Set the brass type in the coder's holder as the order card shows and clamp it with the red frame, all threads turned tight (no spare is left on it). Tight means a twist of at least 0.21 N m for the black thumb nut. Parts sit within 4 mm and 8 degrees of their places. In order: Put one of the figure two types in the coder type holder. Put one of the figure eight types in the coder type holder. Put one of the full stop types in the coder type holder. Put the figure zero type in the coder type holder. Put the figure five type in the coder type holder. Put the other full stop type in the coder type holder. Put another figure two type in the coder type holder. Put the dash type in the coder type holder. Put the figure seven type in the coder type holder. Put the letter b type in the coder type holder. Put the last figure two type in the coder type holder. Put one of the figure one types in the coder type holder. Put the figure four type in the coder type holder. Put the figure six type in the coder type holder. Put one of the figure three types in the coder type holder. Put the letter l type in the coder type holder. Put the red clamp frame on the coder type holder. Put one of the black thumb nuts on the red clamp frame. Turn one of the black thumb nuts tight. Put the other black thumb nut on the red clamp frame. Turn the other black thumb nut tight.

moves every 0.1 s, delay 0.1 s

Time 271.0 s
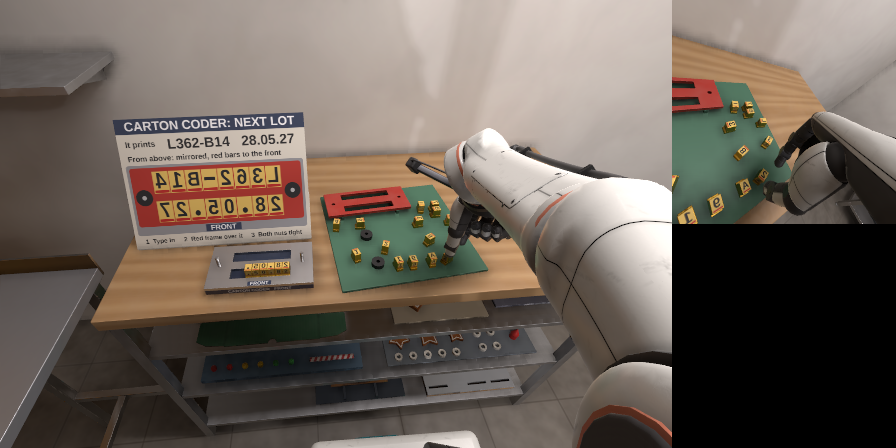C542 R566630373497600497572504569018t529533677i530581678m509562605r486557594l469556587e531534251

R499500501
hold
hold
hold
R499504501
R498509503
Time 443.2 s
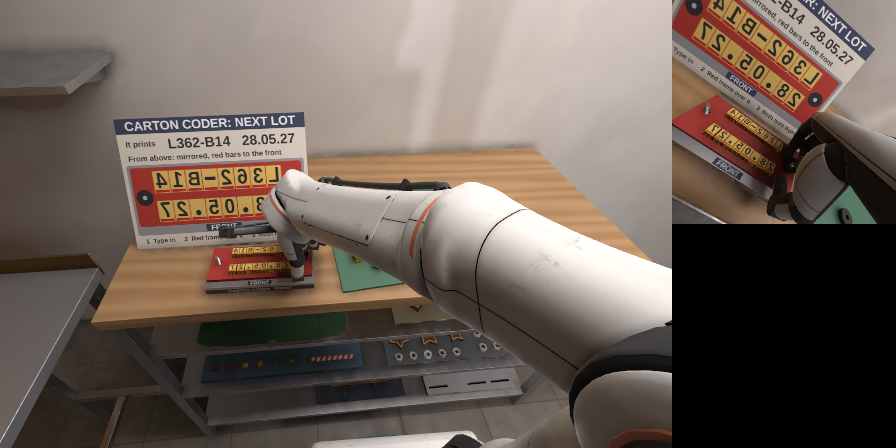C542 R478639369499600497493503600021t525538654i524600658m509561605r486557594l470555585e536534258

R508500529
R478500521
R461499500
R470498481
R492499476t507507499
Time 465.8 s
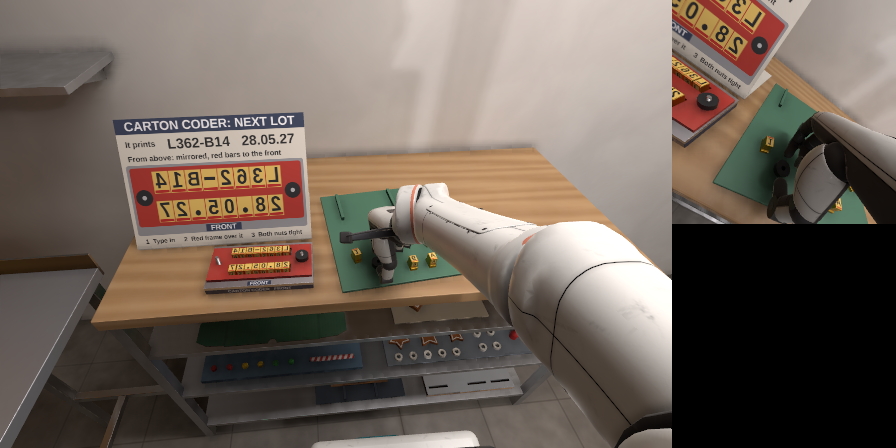C542 R521645372500600498494502600023t523535655i524597657m509562605r486557594l470555585e533535248

hold
hold
R501499500t501505500i500497500
Rt501507500i500495500
hold
Ri500495500
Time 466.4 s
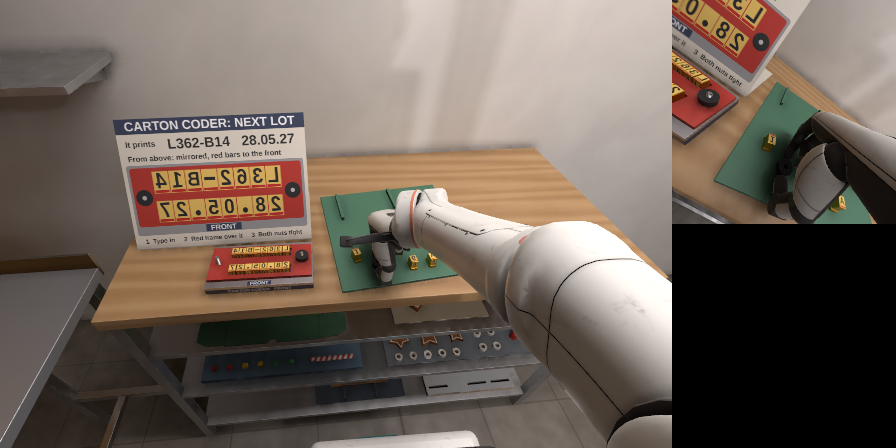C542 R521647372500600498494502600015t524541655i524594657m509561605r486557594l470555585e533535249

Ri501495500
hold
Rt500497500i500499500
Rt501505498i501493497m500500498r500500498l500500498
Rt501512495i502487494m500500495r500500496l501500496
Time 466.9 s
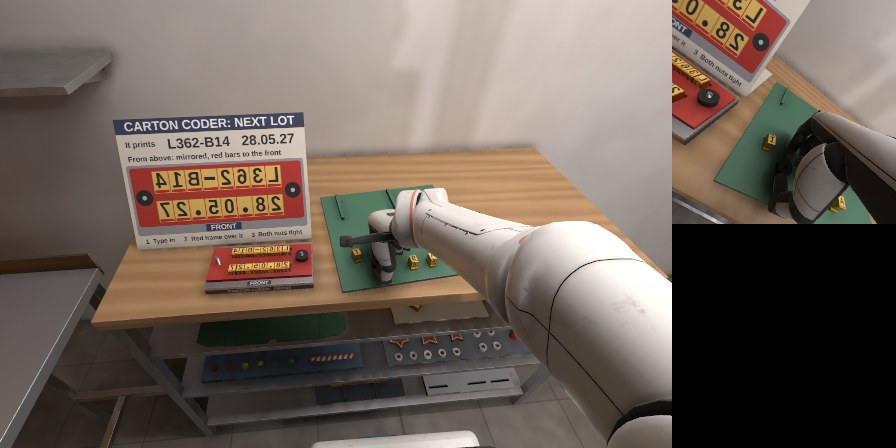C542 R521647372500600498494502600014t524541655i525590657m509561605r486557594l470555585e533535249

Rt501516494i502485493r500500496
Rt501511496i502489495m500500495r500500496l501501496
Rt501509497i502490496m500500496r500500496l501501496
Rt500507498i501491497m500500496r500500496
R500498500t500505499i501494498m500500496r500501496l500501497
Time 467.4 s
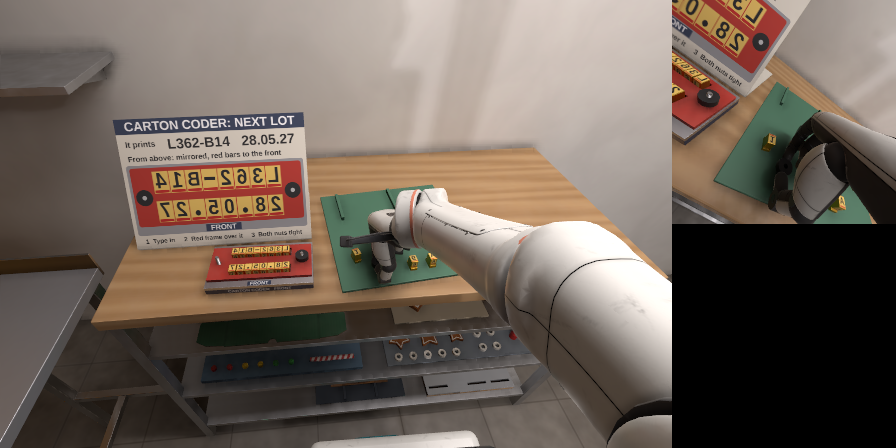C542 R521647372500600498494502600010t525543654i525588656m509562597r486557587l470556578e533535249

R500489500t500504499i501495498m500500496r500501496l500501497
R499478500t500503499i501496498m500500496r500501496l500501497
R489469499t499502499i500497499m500501497r499501497l500501497
R477465499t499501499i500498499m500502499r499502499l500501499
R465470499m500501502r499501502l500500502
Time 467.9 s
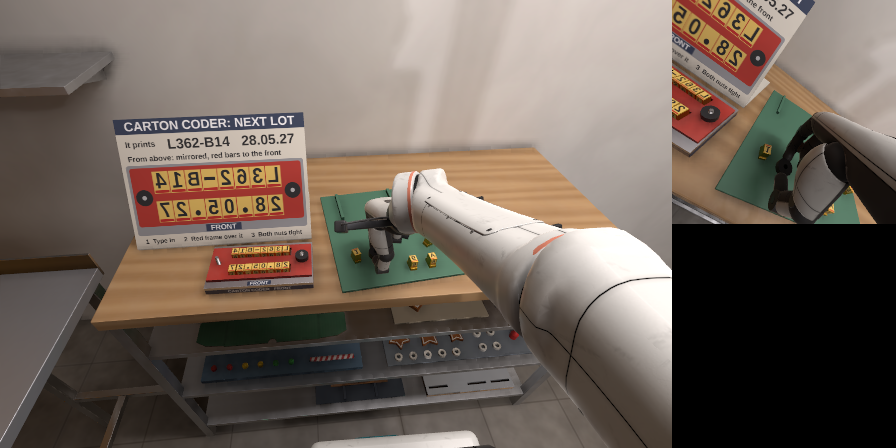C542 R518636372500600499494501600012t525542654i525588657m509562592r486558582l469558574e534535245

R455479499t500501500i500499499m500500505r500500504l501499504
R450488498m500499506r500499505l501498504
R449492498m500499505l501499503
R448495498t500503499i500497499m500500502
R448497498t500504499m500500499r500501499l500501499
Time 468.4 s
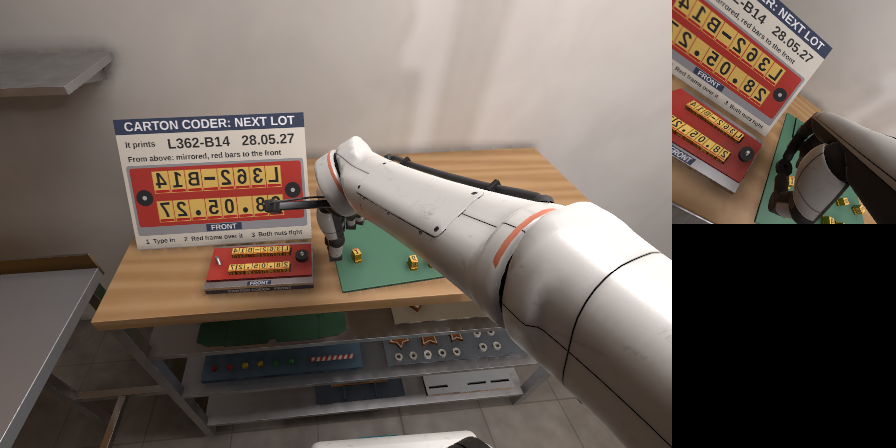C542 R492627371501600499495502600013t524541655i525589656m509562598r486558587l470557579e539535247

R449499498i501496499m500501496r500501497l500501497
R449500498t500504499i501495499m500500496r500501496
R449501498m500500496r500501496l501501497
R449501498t500503499i500496498m500501497
R448502497i500497498m500501499r500501499
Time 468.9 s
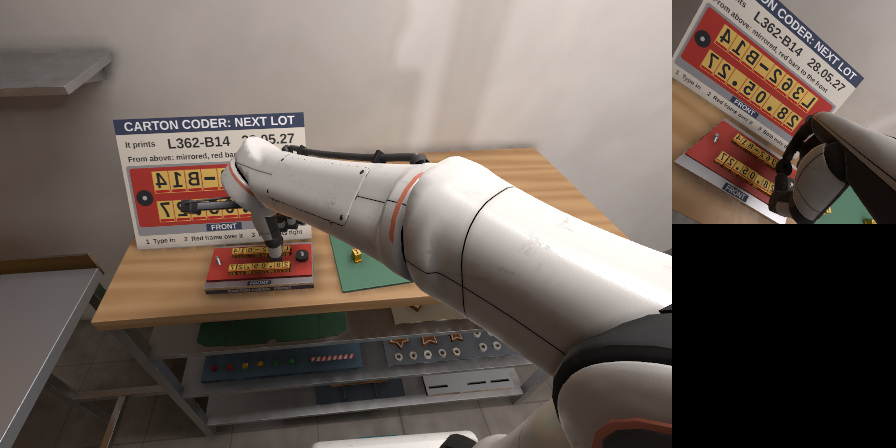C542 R460627371501600498494502600012t524542655i525588657m509563593r486559582l470558575e531534264

R450503497t500502499i500498499m500500502r500500502l500499501
R450505498m500499504r500499503l500499503
R453507499t500501500m500499504r500499504l501499504
R468511498m500500504r500499503l501499503
R483513499i500498499m500500503r500499503l501499502
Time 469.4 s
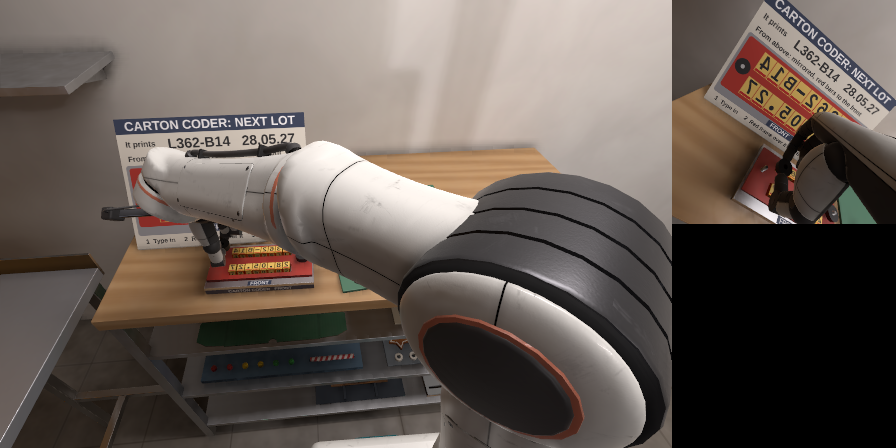C542 R436630370501600498494502600013t524542655i525588657m509562597r486559586l470557578e520535274

R494508499m500500503l500499502
R499502500r500500502
Rm500500502l500500502
hold
Rl501500500
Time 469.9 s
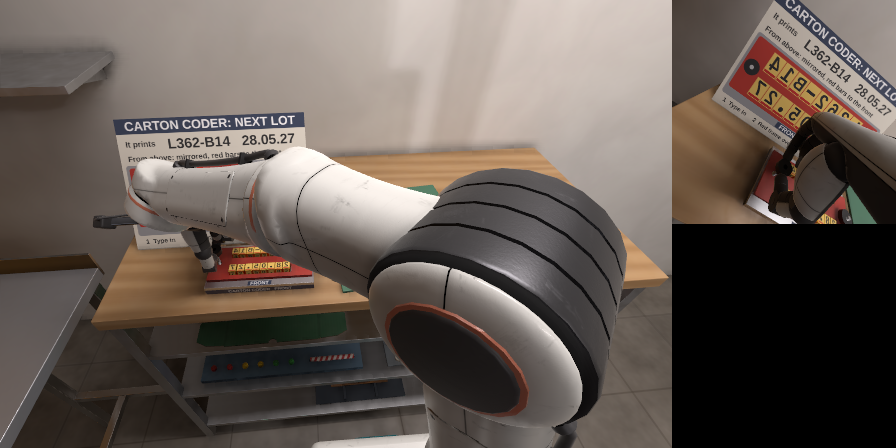C542 R433633370500600498494502600013t524541655i525588657m509562600r486558589l469556581e516536276

hold
R502499499t500502499
R502498499
Rm500500499
Rt500503499r499500499l500500499
Rm500500498r499500498
Ri500497499l500501498
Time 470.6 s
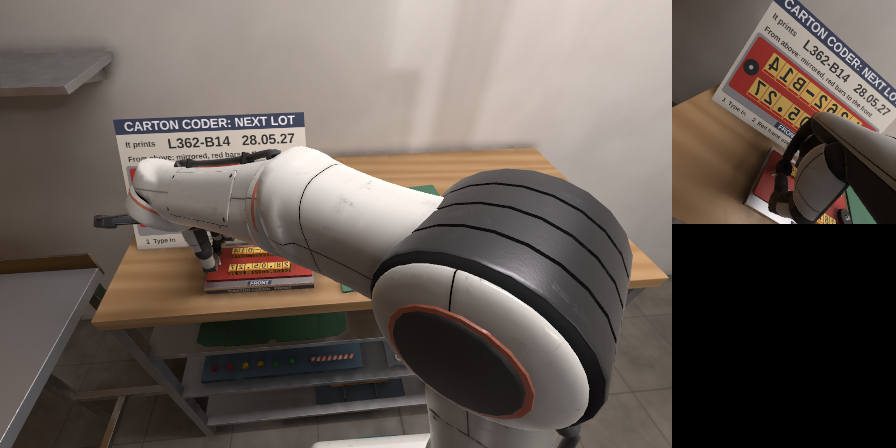C542 R433633370500600498494502600012t524542655i525588657m509562599r486558588l470556580e516536276

R501501500m500500498r500500498
R501503499501500500500
R501505499
R501505499
R501505500i500498499m500500501
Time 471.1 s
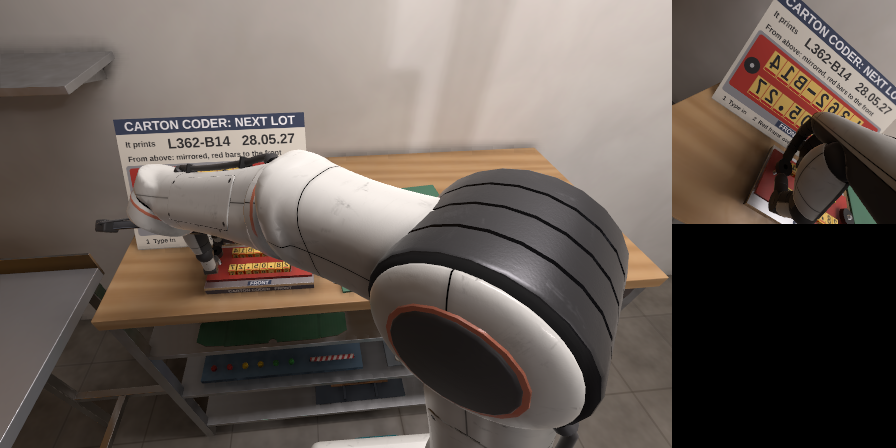C542 R433635370500600499494501600012t524542655i525588657m509562597r486558587l469557579e516536276

R501504500r500500501
R501505500l501500501
R501506499
R501506499
R501505500
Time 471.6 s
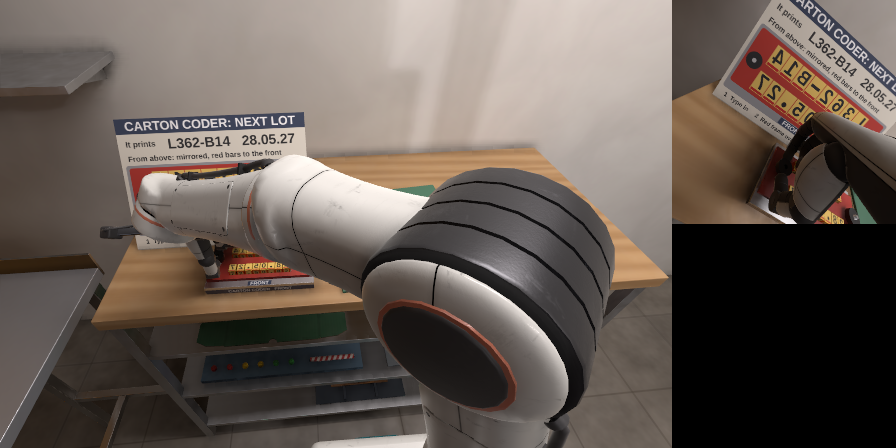C542 R433638370500600499494501600012t524542654i525589657m509562598r486558588l470557579e515537277

R501504500
hold
Ri500497499
Rt500503499m500501499r500501498l500500499
Rm500501498l500500498
Rt500502500i500498500m500500499r500500499l500500499
Rt500500501i500501500m500499501r500499501l500500501
Rt500499500
Rt500498500i500502500r500500501
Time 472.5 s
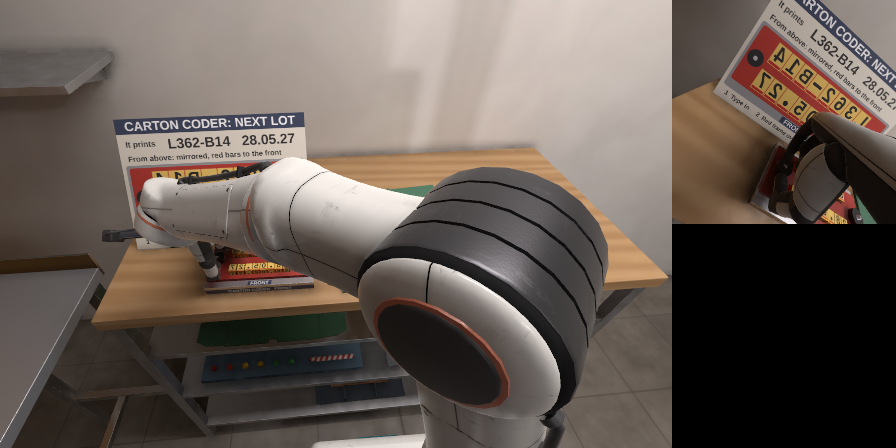C542 R433640370500600499494501600013t524541655i525589656m509561598r486558587l469557579e515537277

Rt500497500i500502500
Rt500497500i500503500l501500500
Rt499497500i499505500m500500501r500500501l501500501
Rt500499500m500500504r500500503l501500502
Rm500500505l500500502
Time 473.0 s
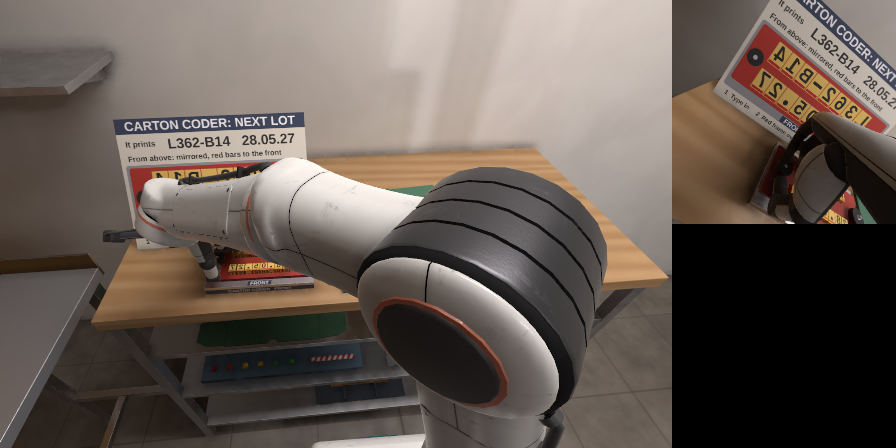C542 R433640370500600499494501600020t524537655i524594657m509561599r486558589l470557580e515537277

Rm500500505r500500503l500500502
Rr500500503l500500502
Rm500501502
Rr500499502l501499502
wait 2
R509497506499500501500
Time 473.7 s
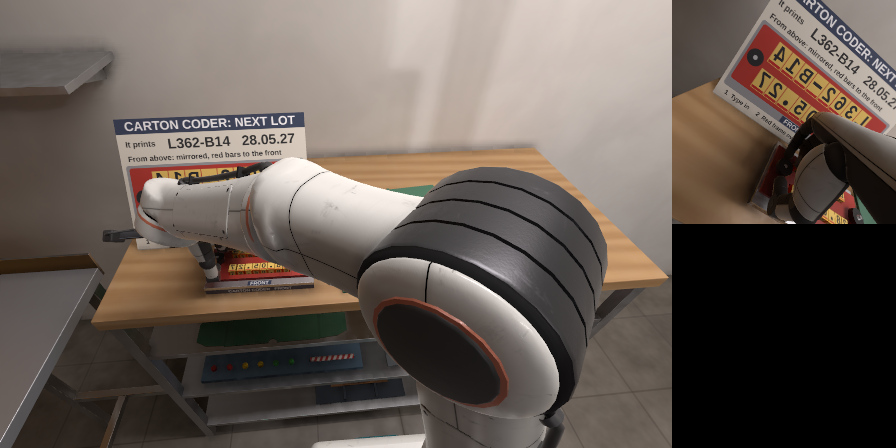C542 R433640370500600499494501600020t524538655i524595657m509562605r486557594l470556584e515537277

R512496513497500501500
R490497511
R466498502
R470498484t503507498
R494499471t503508498
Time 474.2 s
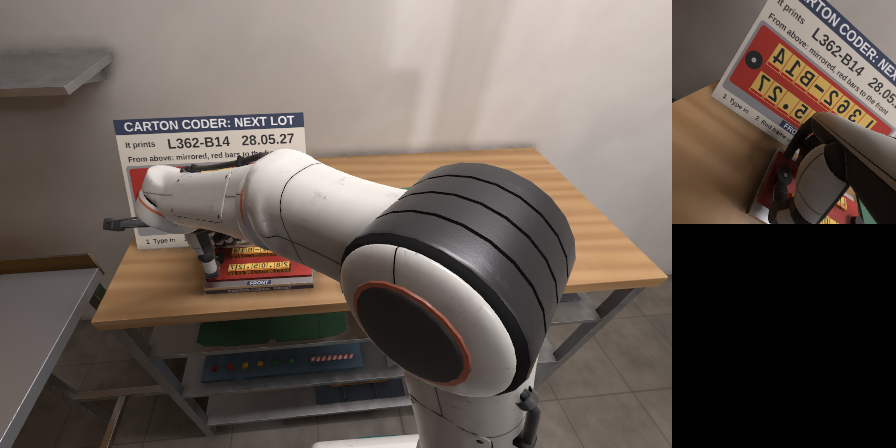C542 R429639373499600496494504600025t522532656i524595657m509562605r486557594l470556584e511538280

R524499479t501502500
R541499500
R531501517t500499500
R508501523499500500500i500495498
R477499518i500499499
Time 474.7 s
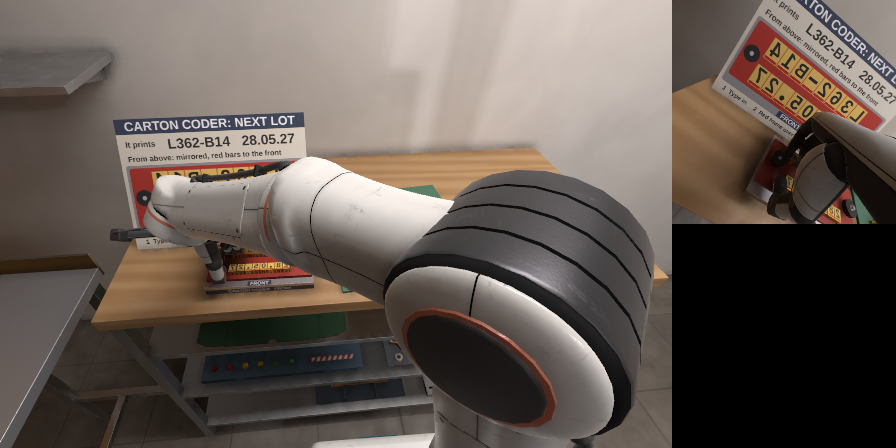C542 R437639369499600496494504600019t524539655i524596657m509562605r486557594l470556584e518536275

R461499505
R470498484
R493499471t504507498
R524499480t500501500
R541499500
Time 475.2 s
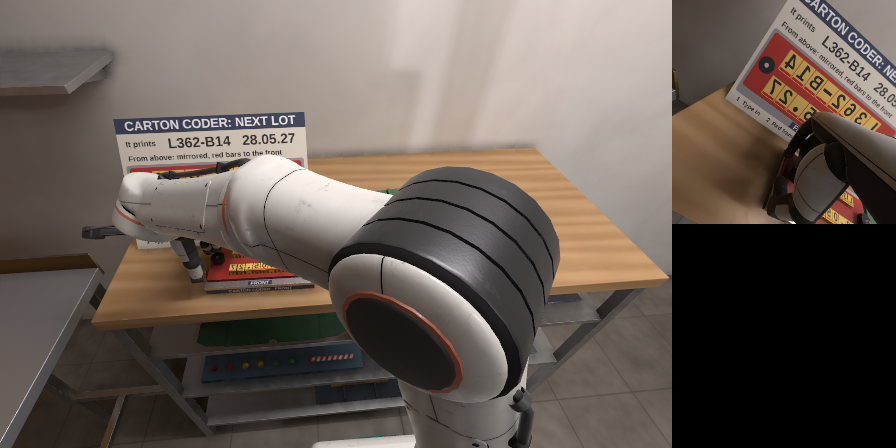C542 R427639366500600496494504600020t524538654i524595656m509562605r486557594l470556584e512538278

R534501517
R509501523i500495499
R478500518i500499500
R460499505
R469498484
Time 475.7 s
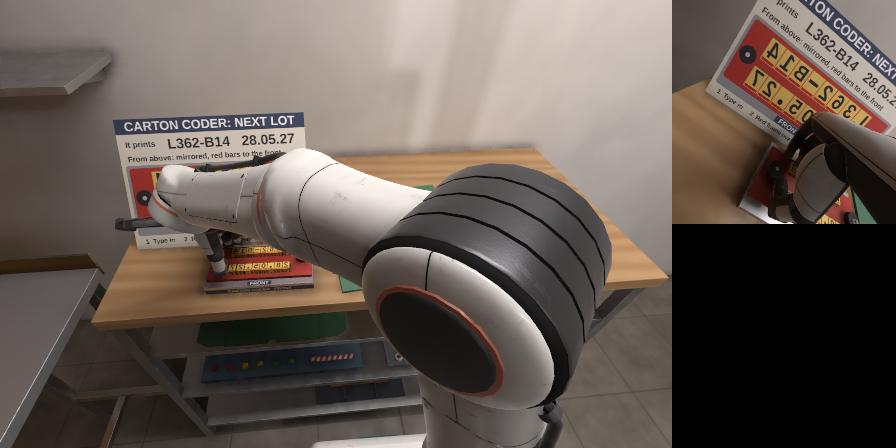C542 R434639373499600495494505600024t519533655i524595656m509562605r486557594l470556584e513537279

R493499471t505508498
R525499480t501502499
R541498500
R531500517t499499500
R509500523i500495499
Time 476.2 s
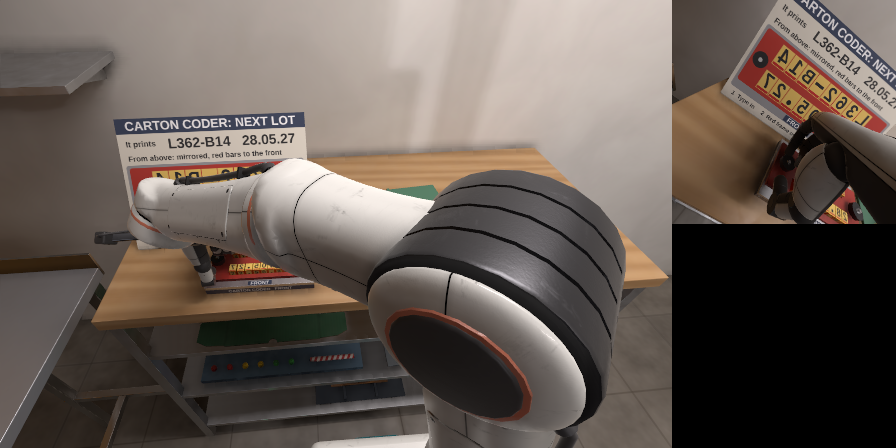C542 R436639367499600496494504600020t524539654i524597657m509562605r486557594l470556584e518536275

R478500519i500499500
R461500504
R470499484
R493499472t505507499
R525498480t501502500
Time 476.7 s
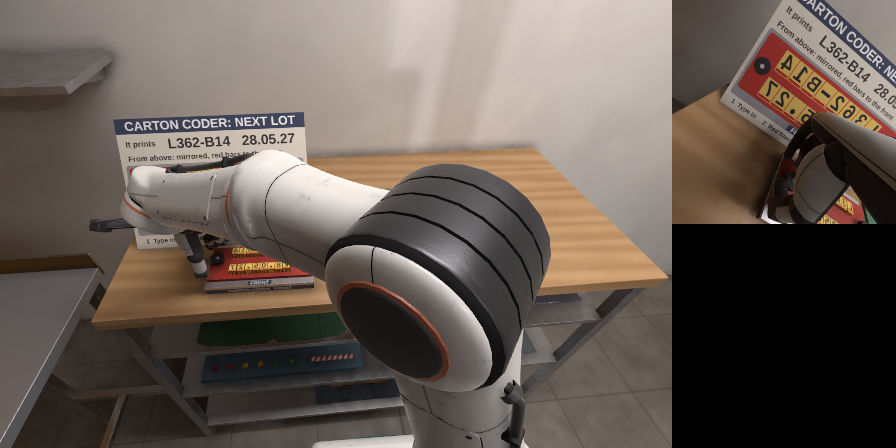C543 R426639368500600496494504600021t524537655i524595656m509562605r486557594l470556584e512538278

R542498499
R533501517t499499500
R508501524i500495498
R478500519i500499500
R461500504
